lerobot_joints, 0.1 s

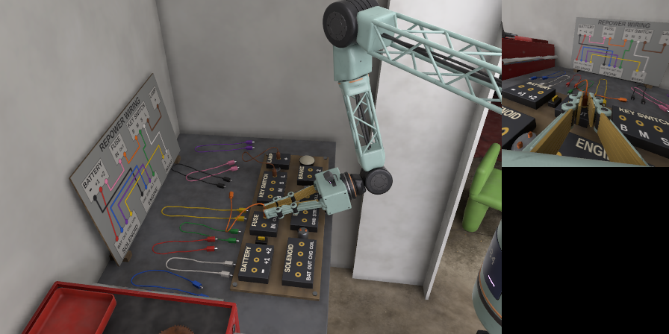R joints 45 82 122 -57 -87 -21, 695 -265 67, 93 25 -27, 26 -97 0, 13. Torso joints 332. Base. Camera 528 738 1027, 17 -77 -61, -98 -18 -6
{"j1.pos": 44.9, "j2.pos": 82.2, "j3.pos": 122.4, "j4.pos": -56.5, "j5.pos": -87.5, "j6.pos": -21.0, "grip.pos": 7, "t1.pos": 332.1, "forward.pos": 0.0, "left.pos": 0.0, "turn_left.pos": 0.0}

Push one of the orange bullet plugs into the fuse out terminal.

{"j1.pos": 44.6, "j2.pos": 82.1, "j3.pos": 122.2, "j4.pos": -55.6, "j5.pos": -86.1, "j6.pos": -21.0, "grip.pos": 0, "t1.pos": 331.6, "forward.pos": 0.0, "left.pos": 0.0, "turn_left.pos": 0.0}
